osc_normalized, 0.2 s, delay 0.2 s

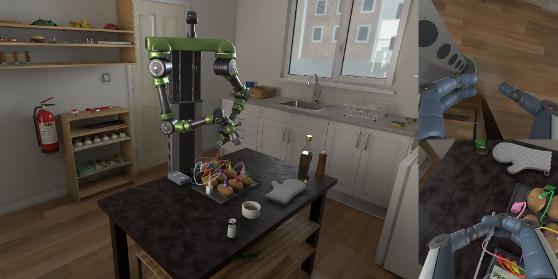R 346 225 947, 40 41 -82, 74 -67 2, 0, tips 0 -5 127, 12 -1 126, -12 14 131. L -99 299 762, -50 -16 -85, -45 89 10, 34, tips 0 26 129, 12 -25 131, -12 -25 130. Base. Camera 1840 -630 1549, -87 37 -32, 39 92 2

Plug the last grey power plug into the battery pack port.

[0.020, -0.186, 0.058, 0.011, 0.153, -0.153, 1.00, 0.000, 0.000, 0.000, 0.000, 0.000, 0.000, 0.000, 0.000, 0.000, 0.000, 0.000, 0.000, 0.000, 0.000, 0.000, 0.47, 0.000, 0.000, 0.000, 0.000, 0.000, 0.000, 0.000, 0.000, 0.000, 0.000, 0.000, 0.000]
